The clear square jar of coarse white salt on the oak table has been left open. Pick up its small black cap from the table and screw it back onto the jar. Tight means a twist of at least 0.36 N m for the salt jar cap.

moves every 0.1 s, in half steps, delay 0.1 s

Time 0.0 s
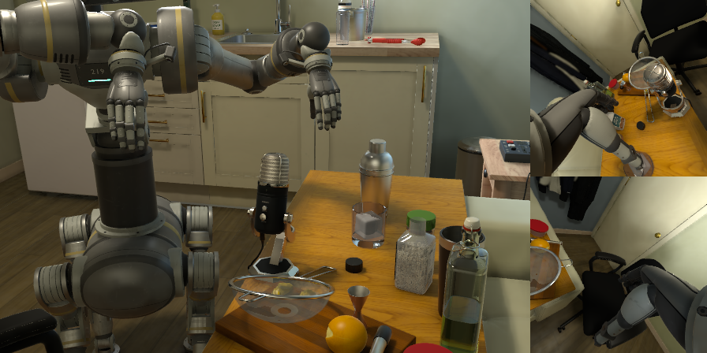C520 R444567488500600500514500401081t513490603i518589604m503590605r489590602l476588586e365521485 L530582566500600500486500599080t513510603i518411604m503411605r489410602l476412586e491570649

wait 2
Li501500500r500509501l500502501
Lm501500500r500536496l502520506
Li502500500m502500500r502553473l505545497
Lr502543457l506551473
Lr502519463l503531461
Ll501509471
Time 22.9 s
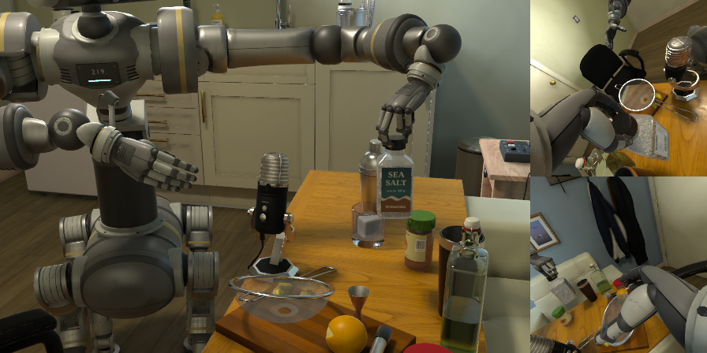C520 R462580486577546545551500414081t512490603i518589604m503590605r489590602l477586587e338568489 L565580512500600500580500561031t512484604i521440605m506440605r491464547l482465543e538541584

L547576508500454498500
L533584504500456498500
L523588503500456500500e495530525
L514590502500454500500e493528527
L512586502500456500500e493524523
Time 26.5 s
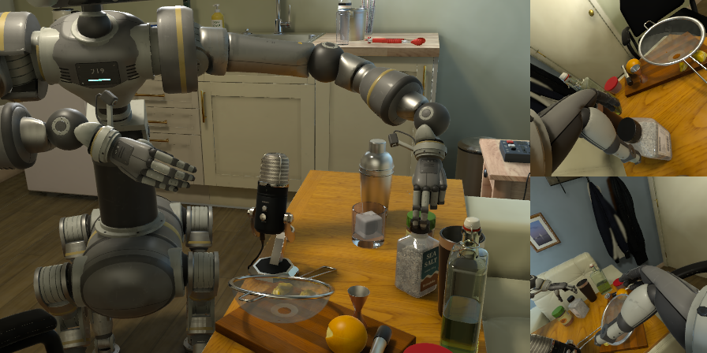C520 R461580486577546545551500414081t512490603i518589604m503590605r489590602l476587586e337568490 L577618514500600500525500597080t513507604i520413605m505414605r491465554l482467549e537553592

L464430521
L451438526t500501500r500501501
L449454529
L457470526
L468482518
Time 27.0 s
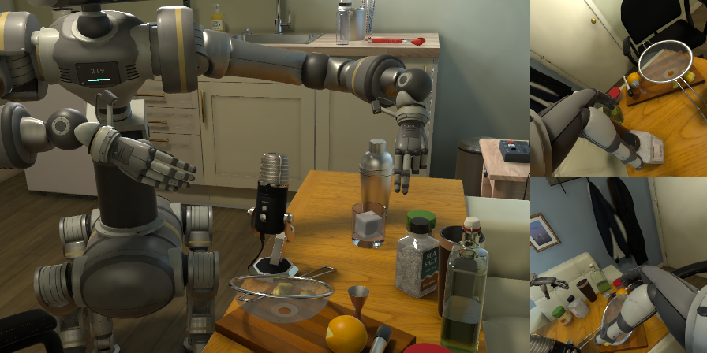C520 R461580486577546545551500414081t512490603i518589604m503590605r489590602l476587586e337568490 L569602519500600500525500597080t512511603i520411604m505410605r491466555l482467550e532561606

L481488510
L490494503
hold
L500500500
hold
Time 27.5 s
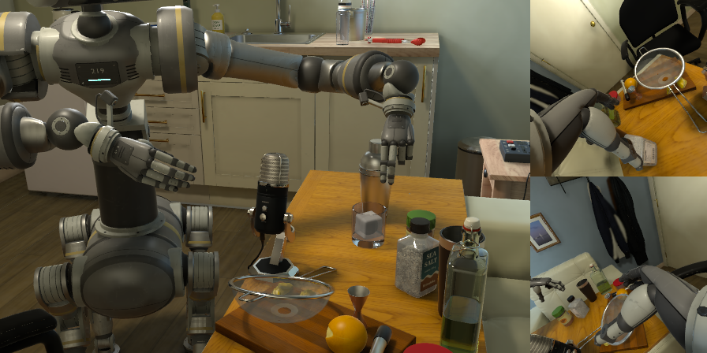C520 R461580486577546545551500414081t512490603i518589604m503590605r489590602l476587586e337568490 L562598523500600500525500597080t512511603i520411604m505410605r491466556l482467550e530563610

hold
hold
hold
hold
hold
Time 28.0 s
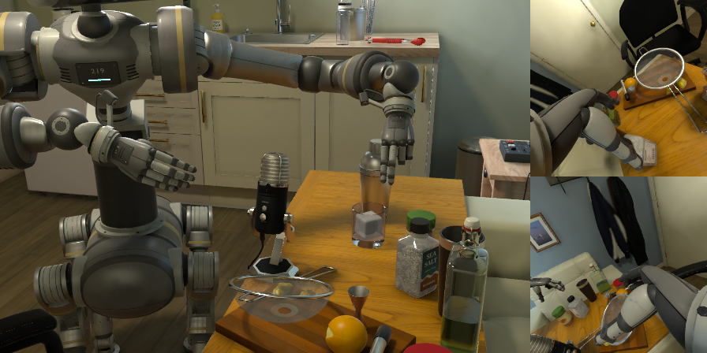C520 R461580486577546545551500414081t512490603i518589604m503590605r489590602l476587586e337568490 L563598523500600500525500597080t512511603i520411604m505410605r491466556l482467550e530563610

hold
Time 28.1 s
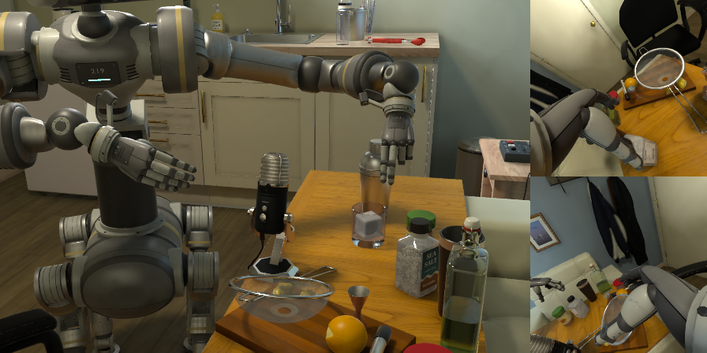C520 R461580486577546545551500414081t512490603i518589604m503590605r489590602l476587586e337568490 L563598523500600500525500597080t512511603i520411604m505410605r491466556l482467550e530563610

hold
hold
hold
hold
hold
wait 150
done
